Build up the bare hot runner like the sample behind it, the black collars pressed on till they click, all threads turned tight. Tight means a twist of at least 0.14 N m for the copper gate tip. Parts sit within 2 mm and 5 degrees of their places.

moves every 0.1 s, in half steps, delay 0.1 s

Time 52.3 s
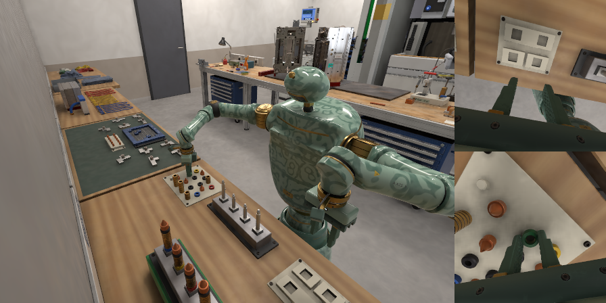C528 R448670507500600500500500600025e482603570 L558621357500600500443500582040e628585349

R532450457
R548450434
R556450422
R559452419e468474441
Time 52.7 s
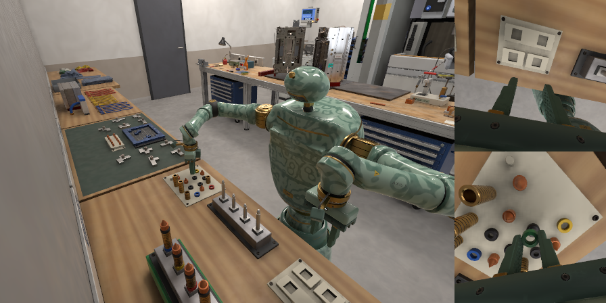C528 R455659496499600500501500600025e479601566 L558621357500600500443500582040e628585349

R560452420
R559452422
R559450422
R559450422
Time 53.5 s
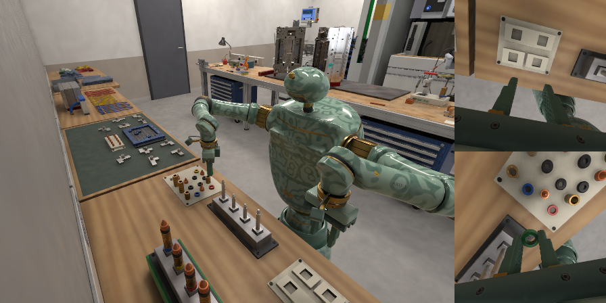C528 R480639461499600500501500600025e469587534 L558621357500600500443500582040e628585349

R563466417
R562474414498500499500e515476405
R563482412e521484400
R565488414e526490403
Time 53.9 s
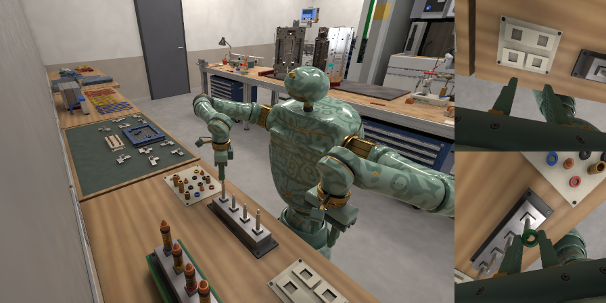C528 R493632443499600501501499600025e471578514 L558621357500600500443500582040e628585349

R563492412
R563494412498500499500
R566496412
R564496411
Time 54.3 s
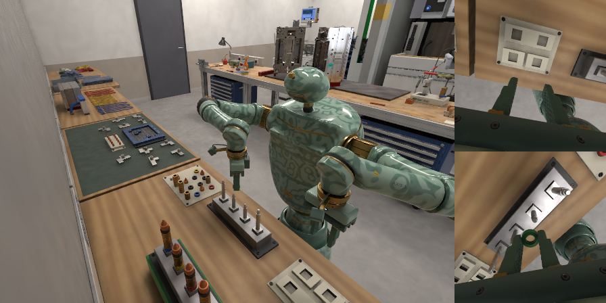C528 R507630424500600501501499600025e478575492 L558621357500600500443500582040e628585349

R563496410
R559496415e564510418
R550496432
R536496452
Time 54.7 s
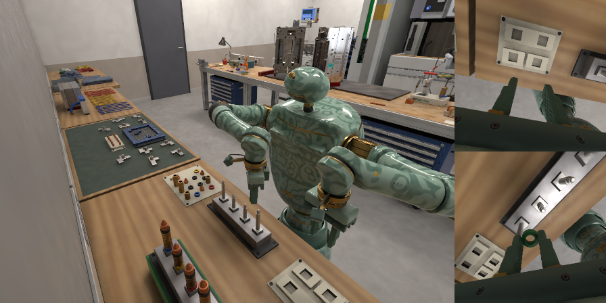C528 R520630405500600501501499600025e492575473 L558621357500600500443500582040e628585349

R517498475
hold
hold
hold
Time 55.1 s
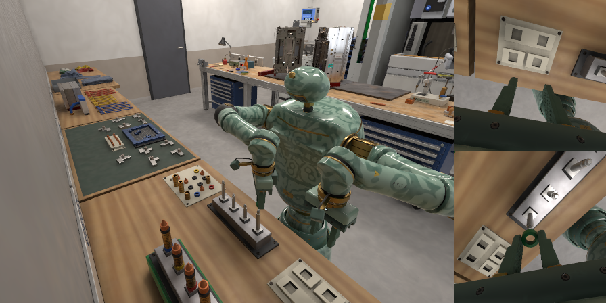C528 R523629400500600500501500600025e498576467 L558621357500600500443500582040e628585349

hold
hold
R497518501
R496538499
R497548501
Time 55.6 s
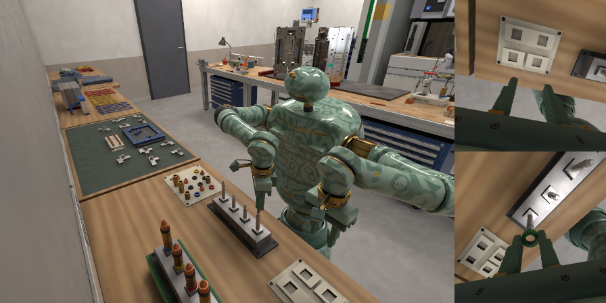C528 R523632400500600500501500600025e497577467 L558621357500600500443500582040e628585349

R499554502
R500566500
R500578500
R500570500
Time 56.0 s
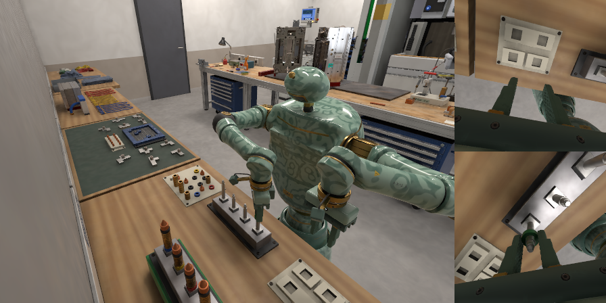C528 R522646400500600500501500600025e495584466 L558621357500600500443500582040e628585349

R502552501
R502530501
R502512501500500500511
R500502500
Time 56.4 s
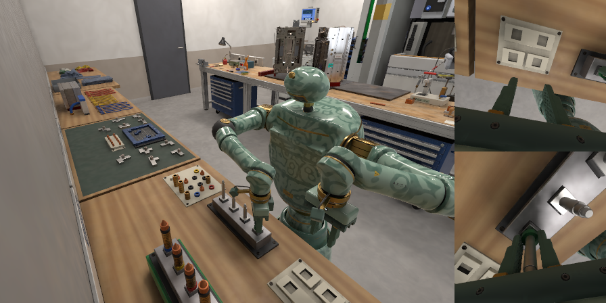C528 R522656400500600500501500600025e494591466 L558621357500600500443500582040e628585349

hold
hold
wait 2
R502476501
R502448501
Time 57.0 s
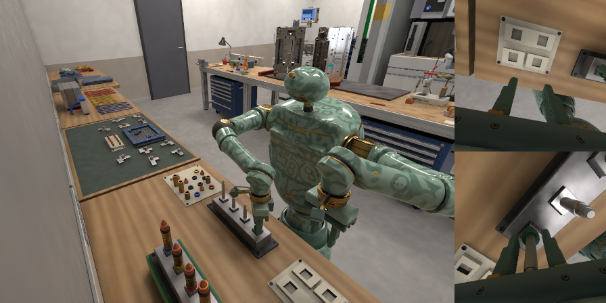C528 R522656400500600500501500600036e495592465 L558621357500600500443500582040e628585349

R502418501
R499400504500500500505
R493398514500502500500e500442517
R483410532500504500500e488448528
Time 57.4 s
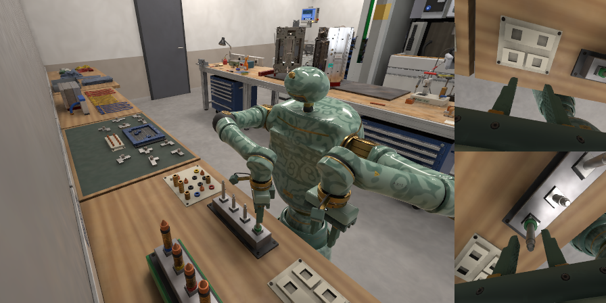C528 R522640400500600500501500600039e496582467 L558621357500600500443500582040e628585349

R466444559500506500500e460464555
R451478585500508500500
R442498598502508501500
R442504601503510499500
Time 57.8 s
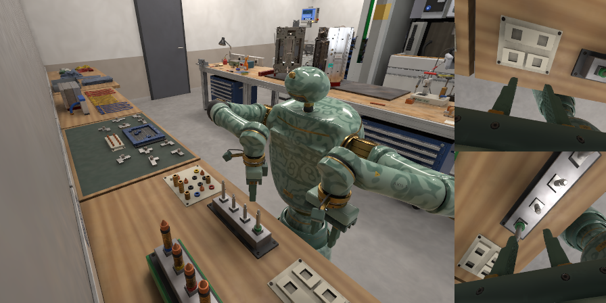C528 R516627411499600499505501600041e488573478 L558622357500600500443500582040e628585349

R445506601501510498500
R443506599501510498500
R442508601503510499500e461508602
R443514599503510499500e467516604
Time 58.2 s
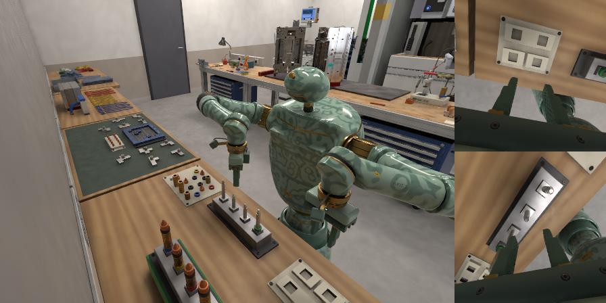C528 R504628433500600499512501599041e476572500 L558621357500600500443500582040e628585349

R445528596502508501500e471528602
R448542593502508501500e478538602
R451558585503508499500e484546593
R454570580503508499500e491552584
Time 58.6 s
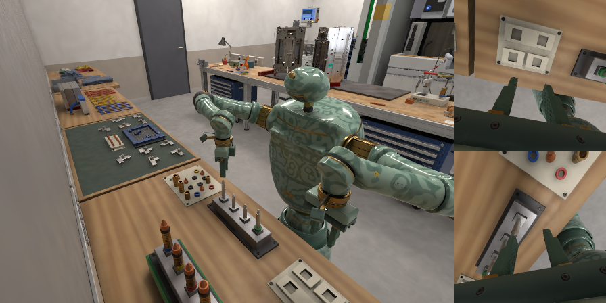C528 R492633453499600499518501598041e470578522 L558621357500600500443500582040e628585349

R458576575502506501500e496560580
R461578570500506500500
R463584564500506500500
R467584558500506500500
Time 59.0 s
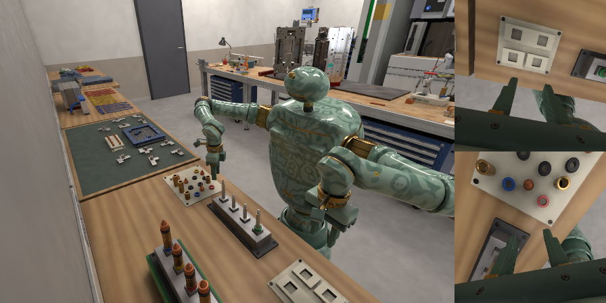C528 R483649470500600500523500597041e470590540 L558621357500600500443500582040e628585349

R478574538
R488556521502502501500
R497530508
R501508503
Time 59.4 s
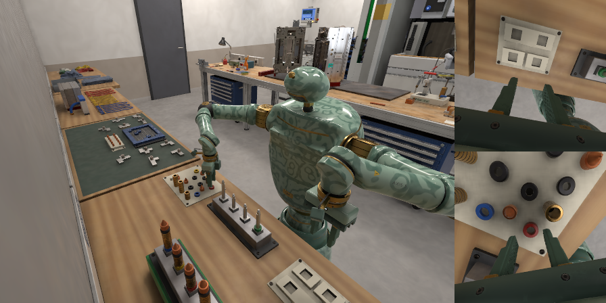C528 R478665478500600500526500597041e471599549 L558621357500600500443500582040e628585349

R502500501
hold
R500502500
R498512499
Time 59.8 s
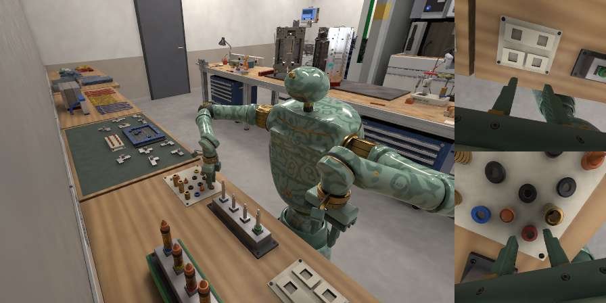C528 R478666479500600500526500596041e471600549 L558621357500600500443500582040e628585349

R497520501
R500518500
R500510500
hold
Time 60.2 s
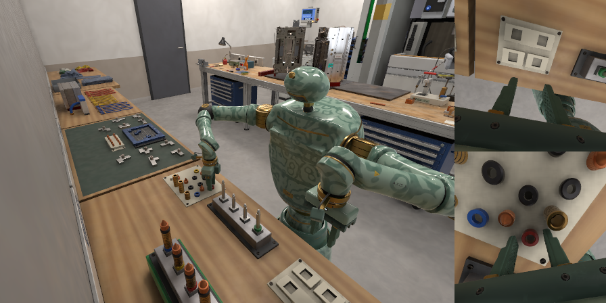C528 R477670479500600500526500596041e471602549 L558621357500600500443500582040e628585349

hold
R502498501498500499460
hold
hold
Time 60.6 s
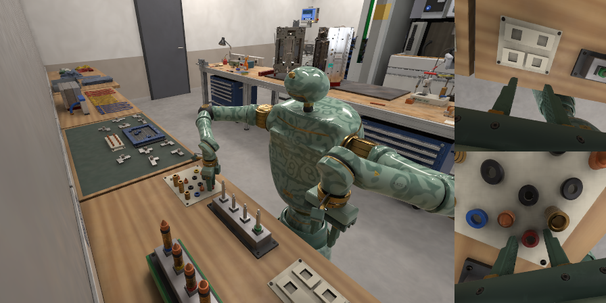C528 R477670479500600500526500596041e471602549 L558621357500600500443500582040e628585349

hold
hold
hold
hold
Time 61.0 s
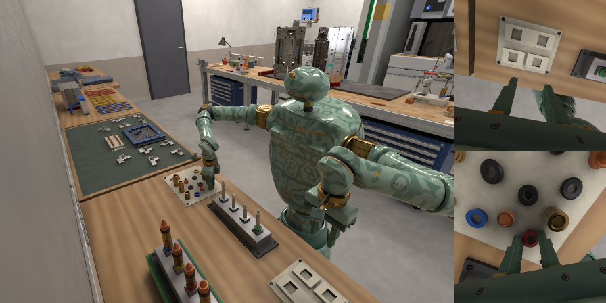C528 R478670479500600500526500596025e472602549 L558621357500600500443500582040e628585349

hold
R501478498
R503452495
R513426482
R521412466502498501500
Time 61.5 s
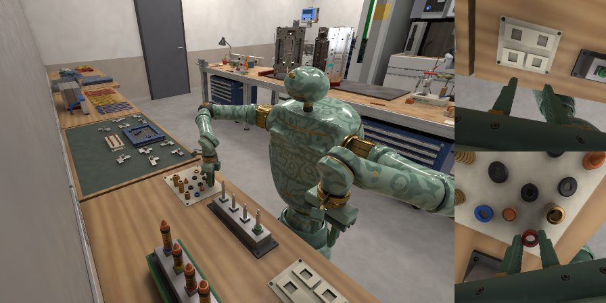C528 R478663478500600499526500596025e471600549 L558621357500600500443500582040e628585349

R528412449
R536420437500498500500
R540426432500498500500
R541426431500498500500
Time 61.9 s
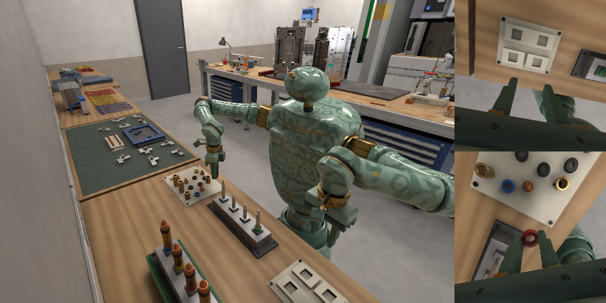C528 R484645466499600500525500597025e469588538 L558621357500600500443500582040e628585349

R543432428500496500500
R545442421
R548468414498496499500
R551492409498494499500e518494400
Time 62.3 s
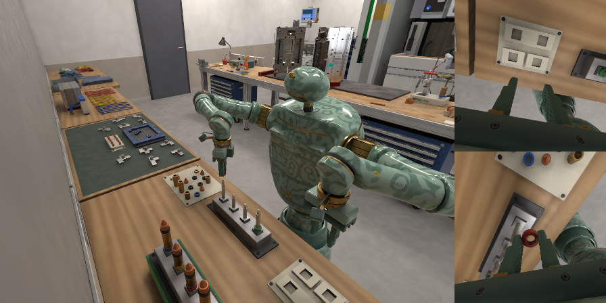C528 R493632449499600501523500597025e471576520 L558621357500600500443500582040e628585349

R552510407
R553516406498496499500
R553520406
R553520410497496501500
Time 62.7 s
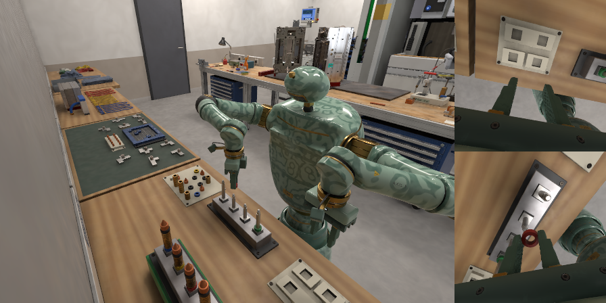C528 R504633429500600501520499598025e476575498 L558621357500600500443500582040e628585349

R542516429
R528512449e525520449
R514506473e512514476
hold
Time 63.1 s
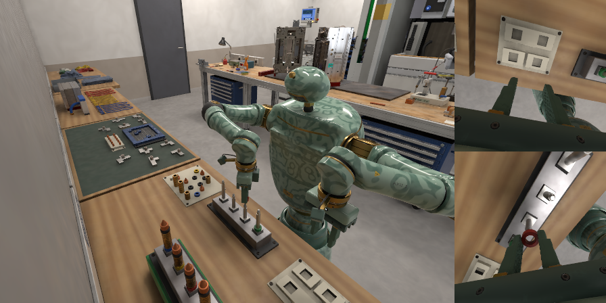C528 R512637415500600500518500598025e484578481 L558622357500600500443500582040e628585349

hold
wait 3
R499500502
hold
hold
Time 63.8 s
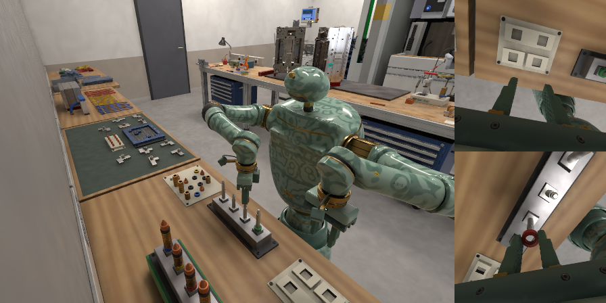C528 R512637414500600500518500598025e484578481 L558621357500600500443500582040e628585349

hold
R500520500
R500542500
R502556501
R502560501
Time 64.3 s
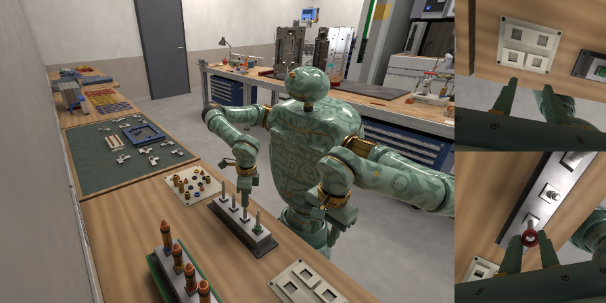C528 R512641414500600500518500598025e484581480 L558621357500600500443500582040e628585349

R502560501
R502554501
R500532500
R502514501500500500511
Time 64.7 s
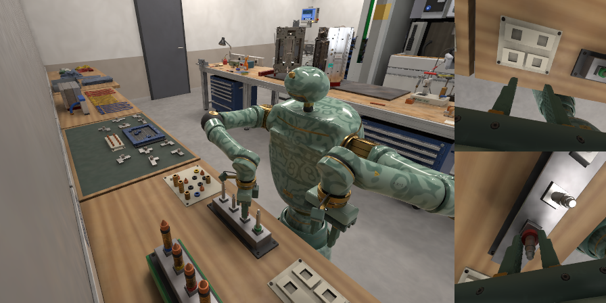C528 R512654414499600500518500598025e483589479 L558621357500600500443500582040e628585349

hold
hold
hold
hold
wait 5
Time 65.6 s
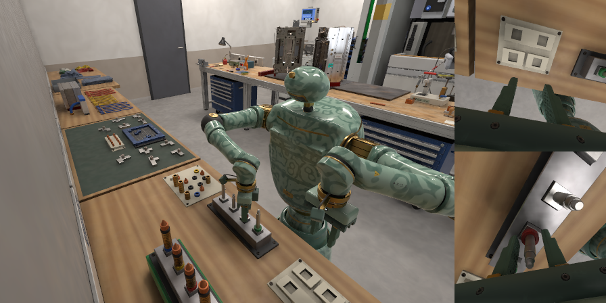C528 R512656414500600500518500598036e483590479 L558621357500600500443500582040e628585349

R502476501
R502452501e500474507
R501422503e502456511
R496408509500500500505e503442517
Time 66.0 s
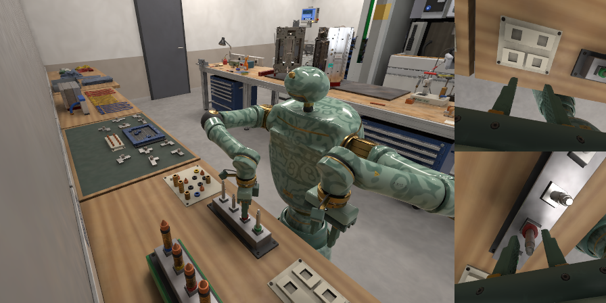C528 R512649415500600500518500598036e483587479 L558621357500600500443500582040e628585349

R478422538500496500500e485452543
R460450572500492500500e463474574
R447472590500492500500
R445484593502492501500
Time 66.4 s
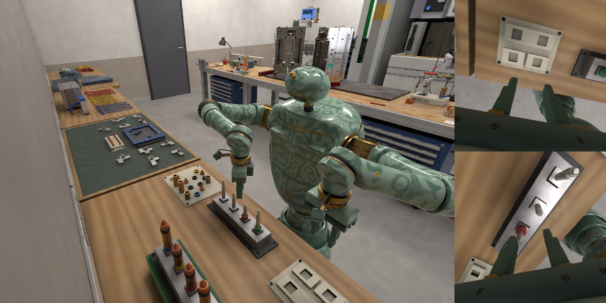C528 R506634425499600499515501599041e479578489 L558621357500600500443500582040e628585349

R447490594503492499500
R446492596503490499500
R444500598503488499500e474522604
R445512596502488501500
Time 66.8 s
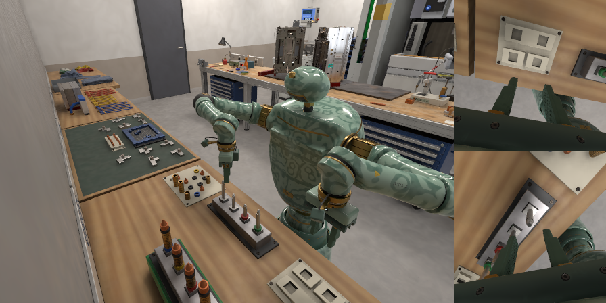C528 R495632445499600499508501600041e472577510 L558621357500600500443500582040e628585349

R445526593502490501500
R447536590503492499500
R450542590501492498500
R448546588500492500500
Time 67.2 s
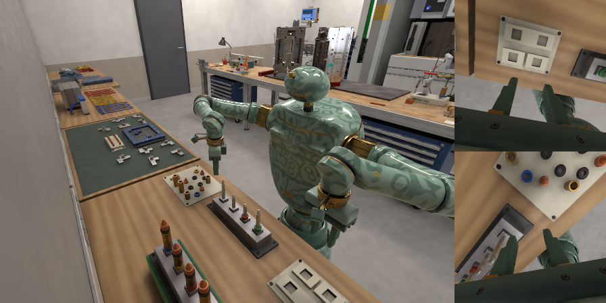C528 R484638465500600499501501600041e469584533 L558621357500600500443500582040e628585349

R450546587502492501500
R450544587502490501500
R450544587502490501500
R451544588502492501500
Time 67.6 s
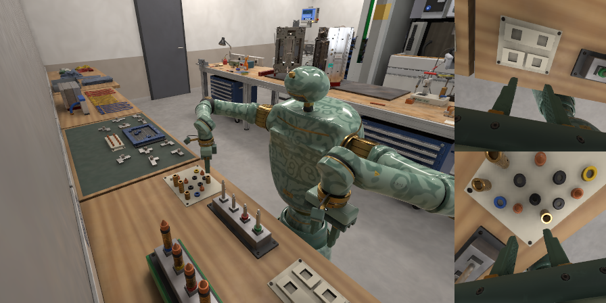C528 R473648484500600499494501600041e473593554 L558621357500600500443500582040e628585349

R451544585502492501500
R451544585502492501500
R451546585500492500500
R454546580500492500500
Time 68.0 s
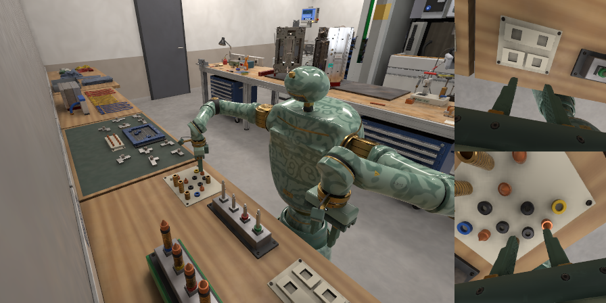C528 R463658502500600500488500599041e482599570 L558621357500600500443500582040e628585349

R464542563502494501500
R476532542502496501500
R487518523
hold
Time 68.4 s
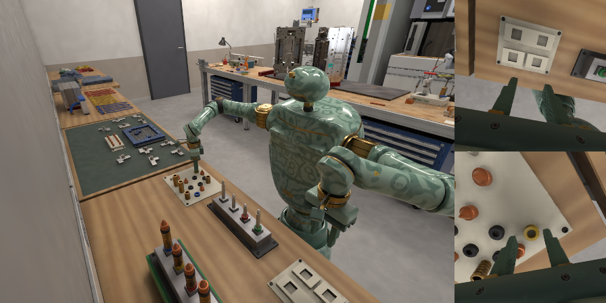C528 R456666515501600500483500599041e488601578 L558621357500600500443500582040e628585349

hold
hold
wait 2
R501498498
hold
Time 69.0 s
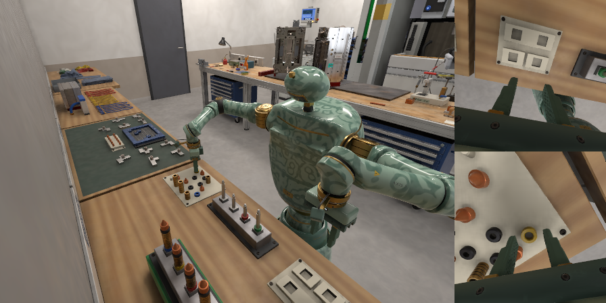C528 R456666515500600500484500599041e489601578 L558621357500600500443500582040e628585349

R501500498
hold
hold
R503510499
R503522499
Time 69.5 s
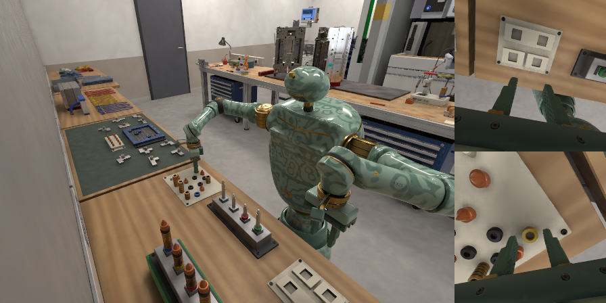C528 R456667514500600500484500599041e488601578 L558621357500600500443500582040e628585349

R503520499
R500508500499498502500
R502502501
R502500501500500500500
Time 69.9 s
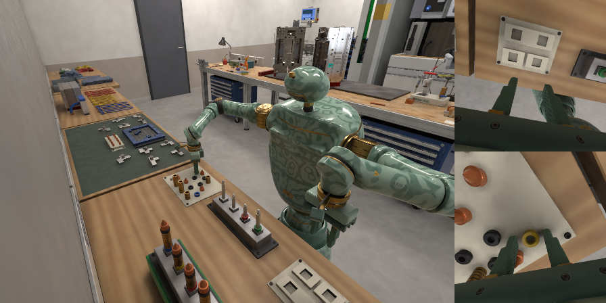C528 R456670514500600500483500598041e488602577 L558621357500600500443500582040e628585349

hold
R500500500500500500460
hold
hold
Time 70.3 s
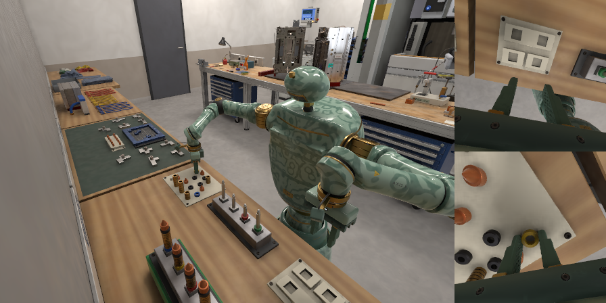C528 R456670514500600500483500599026e488602577 L558621357500600500443500582040e628585349

hold
R500498500
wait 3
R503476499
R506452492
R522442464
